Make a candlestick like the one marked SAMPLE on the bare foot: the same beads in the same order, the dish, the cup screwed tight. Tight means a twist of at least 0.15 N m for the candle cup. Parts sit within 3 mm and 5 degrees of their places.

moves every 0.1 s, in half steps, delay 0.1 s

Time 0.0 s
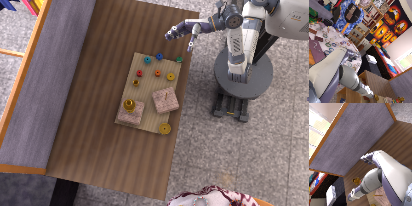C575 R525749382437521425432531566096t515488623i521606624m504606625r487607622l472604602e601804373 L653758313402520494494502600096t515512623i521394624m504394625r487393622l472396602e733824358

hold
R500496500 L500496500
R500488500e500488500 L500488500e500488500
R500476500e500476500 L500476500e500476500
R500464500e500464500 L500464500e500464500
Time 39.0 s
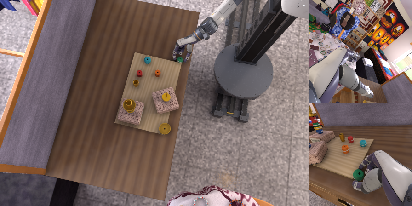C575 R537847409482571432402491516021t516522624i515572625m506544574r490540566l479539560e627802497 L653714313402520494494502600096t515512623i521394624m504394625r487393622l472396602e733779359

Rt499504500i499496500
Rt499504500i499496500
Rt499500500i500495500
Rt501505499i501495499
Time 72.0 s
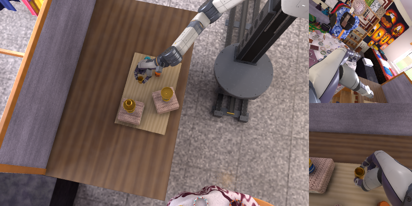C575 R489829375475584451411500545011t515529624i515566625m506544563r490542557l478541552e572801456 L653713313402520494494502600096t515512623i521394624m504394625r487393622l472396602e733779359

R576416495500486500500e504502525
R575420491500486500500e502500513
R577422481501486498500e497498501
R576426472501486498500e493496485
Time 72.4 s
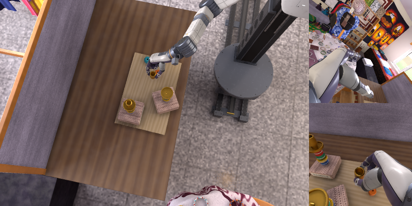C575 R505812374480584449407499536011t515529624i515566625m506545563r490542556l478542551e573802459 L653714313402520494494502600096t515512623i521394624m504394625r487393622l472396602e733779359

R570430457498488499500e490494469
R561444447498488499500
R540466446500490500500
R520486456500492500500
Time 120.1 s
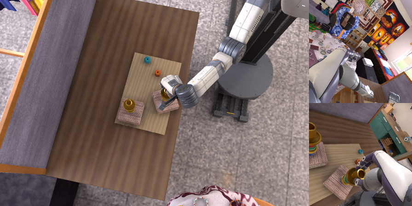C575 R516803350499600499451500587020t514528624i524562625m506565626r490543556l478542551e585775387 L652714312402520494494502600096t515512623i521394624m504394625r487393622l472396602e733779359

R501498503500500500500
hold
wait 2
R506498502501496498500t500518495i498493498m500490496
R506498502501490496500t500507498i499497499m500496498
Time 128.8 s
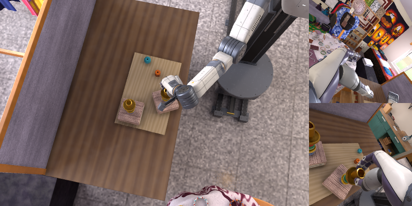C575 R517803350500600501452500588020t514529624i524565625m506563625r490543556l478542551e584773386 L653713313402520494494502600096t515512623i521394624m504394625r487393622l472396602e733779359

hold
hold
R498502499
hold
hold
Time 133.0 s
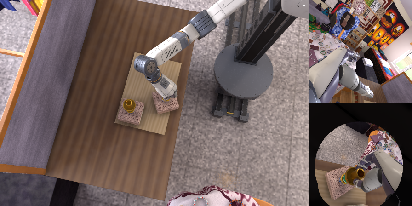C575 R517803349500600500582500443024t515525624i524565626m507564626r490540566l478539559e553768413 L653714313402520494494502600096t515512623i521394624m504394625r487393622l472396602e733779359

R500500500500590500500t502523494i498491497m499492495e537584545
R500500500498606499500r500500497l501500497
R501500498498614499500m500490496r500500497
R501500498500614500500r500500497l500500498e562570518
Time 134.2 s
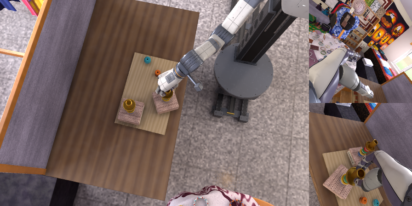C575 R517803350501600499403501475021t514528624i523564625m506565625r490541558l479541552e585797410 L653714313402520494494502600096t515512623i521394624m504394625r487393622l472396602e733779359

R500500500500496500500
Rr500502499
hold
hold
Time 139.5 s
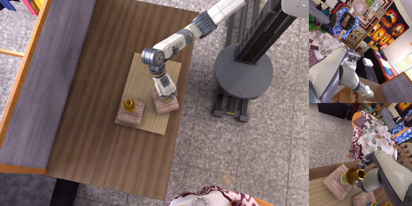C575 R517803350499600501570501429033t515523625i524570625m506571626r490540566l479539560e555774417 L653714313402520494494502600096t515512623i521394624m504394625r487393622l472396602e733779359

R499498502498432499500
R499498502498460499500
hold
hold
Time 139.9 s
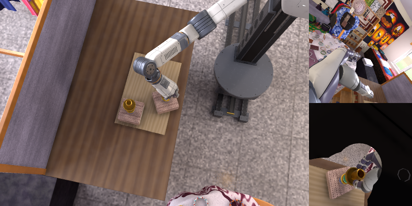C575 R517803350500600499590500456033t515523625i524570625m506571626r490540566l479539560e552764411 L653714313402520494494502600096t515512623i521394624m504394625r487393622l472396602e733779359

hold
hold
R500500500500504500500t500506500i500495500m500494500
R500500500500510500500
R500500500500516500500t500506500i500494500m500494500
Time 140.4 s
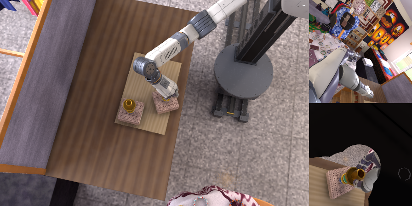C575 R517803350500600499588500453025t515526625i524567626m506567626r490540566l479539560e552765411 L653714313402520494494502600096t515512623i521394624m504394625r487393622l472396602e733779359

R500500500500524500500t500501500i500494500
R500500500500538500500t501507498i499497499m500496498
R500502500500552500500t503520494i498491497m500491496r500500498l500501498
R500502500500568500500t505532488i497486495m499486494r500500497l501500497
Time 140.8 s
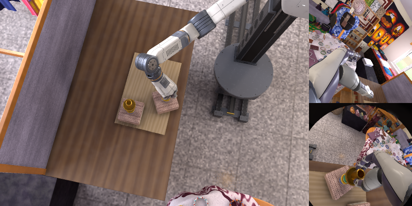C575 R517803350499600500577500436022t514527625i524565626m506565625r490540566l479539560e553770415 L653714313402520494494502600096t515512623i521394624m504394625r487393622l472396602e733779359

R500500500500580500500t505534486i498484494m499485493l501501497e535574538
R502500501500588500500t505534486i498483494m499485493r500500497l501501497
R503500499500590500500r500500497
R503500499500590500500l500500498
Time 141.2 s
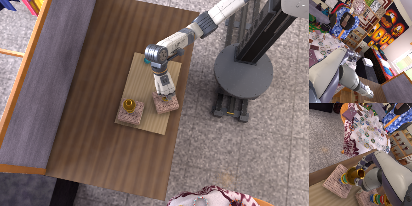C575 R517803350500600500530500405019t513529624i524564625m505564625r490540562l479540556e559784422 L653714313402520494494502600096t515512623i521394624m504394625r487393622l472396602e733779358

R501500498500588500500m500485494r500500497l500500498
R501500498500588500500e551542499
R501500498500584500500t507533486r500501497l500501498
R501500498500562500500
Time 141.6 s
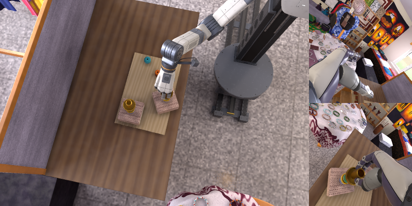C575 R517803350500600500469500405019t513530624i525564625m505563625r490540559l479540553e568794425 L653713313402520494494502600096t515512623i521394624m504394625r487393622l472396602e733779358

R501500498502538501500
R501500498502522501500i496482493r499501499l500501498
R501500498502520501500
R501500498500520500500
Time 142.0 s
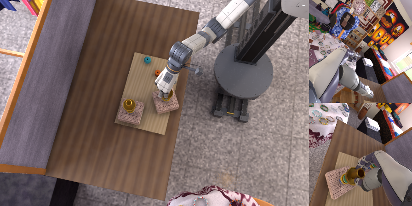C575 R517803350500600500445500417019t514529624i524564625m505563625r490541557l478541551e574797423 L653713313402520494494502600096t515512623i521394624m504394625r487393622l472396602e733779358

R501500498500520500500r500501499
R501500498500520500500
R501498498502520501500
R501498498500520500500
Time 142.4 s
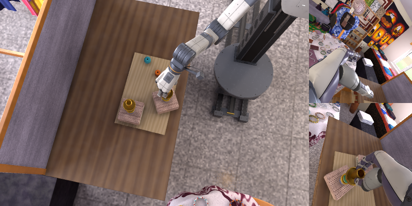C575 R517803350500600500432500427019t514529624i524564625m505563625r490542556l478542551e577798421 L653713313402520494494502600096t515512623i521394624m504394625r487393622l472396602e733779359

R501500498500520500500
R501498498500520500500
R501498498500520500500
R501500498500520500500
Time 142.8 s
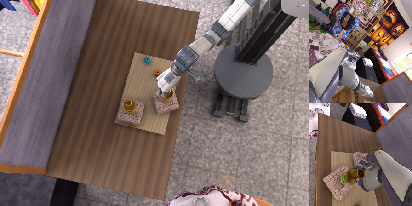C575 R517803350500600500422500437019t513529624i524564625m505563625r490542556l478542551e578799420 L653714313402520494494502600096t515512623i521394624m504394625r487393622l472396602e733779358

R500500500500520500500
R500498500500522500500
R500498500500522500500
R500500500500492500500
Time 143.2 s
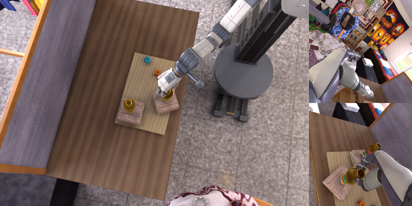C575 R517803350500600500415500447019t513529624i524564625m505563625r490542556l478542551e580799418 L653714313402520494494502600096t515512623i521394624m504394625r487393622l472396602e733779358

hold
R500500500
hold
hold
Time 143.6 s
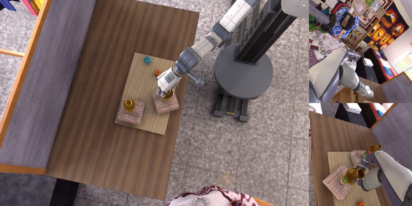C575 R517803350500600500418500443019t515529624i523565625m505563625r490542556l478542551e580799419 L653713313402520494494502600096t515512623i521394624m504394625r487393622l472396602e733779358

R501500498500514500500
R501500498500528500500
R501500498500536500500
R501500498500536500500
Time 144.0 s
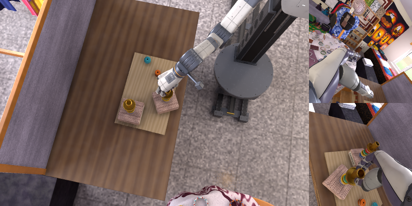C575 R517803350500600500412500453019t514529624i523564625m505563625r490542556l478542551e581799417 L653713313402520494494502600096t515512623i521394624m504394625r487393622l472396602e733779359

R500500500500524500500
hold
hold
R500500500500504500500
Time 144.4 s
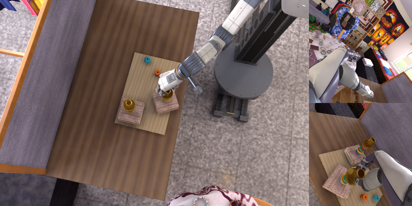C575 R517803350500600500406500466019t513529624i523564625m505563625r490542556l478542551e583798414 L653714313402520494494502600096t515512623i521394624m504394625r487393622l472396602e733779358

R501500498500510500500
R501500498500516500500
R501500498500524500500
R501500498500538500500
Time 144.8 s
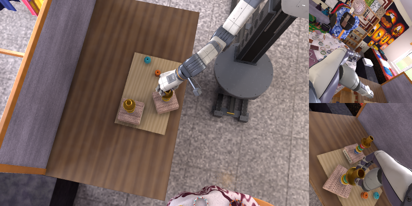C575 R517803350500600500404500473019t513529624i523564625m505563625r490542556l478542551e583798413 L653713313402520494494502600096t515512623i521394624m504394625r487393622l472396602e733779358

R501500498500552500500
R501500498500560500500
R500500500500562500500t509533486r500501500
R500500500500562500500
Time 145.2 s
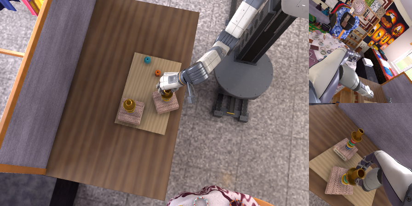C575 R517803350500600500400500508019t512530624i524564625m505564625r490542556l478542551e586795407 L653714313402520494494502600096t515512623i521394624m504394625r487393622l472396602e733779358

R500500500500562500500
R500500500501562498500
R500500500501562498500
R500500500500564500500
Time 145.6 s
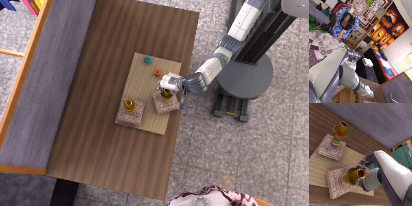C575 R517803349500600500416501554019t511530624i524564625m506564625r490543556l478542551e587787395 L653714313402520494494502600096t515512623i521394624m504394625r487393622l472396602e733779358

R502498501502560501500t512533486
R500500500500492500500
hold
Rt514533486
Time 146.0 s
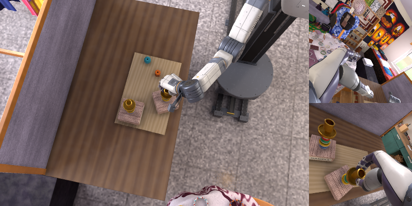C575 R517804350500600500422500562019t512529624i524564625m505563625r490543556l478542551e587783392 L653714313402520494494502600096t515512623i521394624m504394625r487393622l472396602e733779358

R498500499
hold
R499500497500502500500
R498500499500516500500
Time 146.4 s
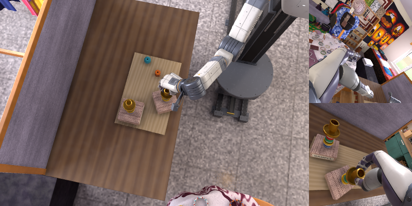C575 R517803350500600500420500561019t513529624i524564625m505563625r490543556l478542551e587785394 L653714313402520494494502600096t515512623i521394624m504394625r487393622l472396602e733779358

R498500499500530500500
R499500497500526500500
hold
R500500500
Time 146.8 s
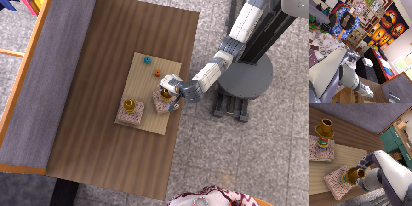C575 R517803349500600500430500571019t511530624i524564625m506564625r490543556l478542551e587782391 L653714313402520494494502600096t515512623i521394624m504394625r487393622l472396602e733779358

Rt514533486
hold
R500500500500500500500t509519494i498490497m500491497
R500500500500496500500t501502500i500499500m500499500
R500500500500494500500t500498500i500502500m500502500
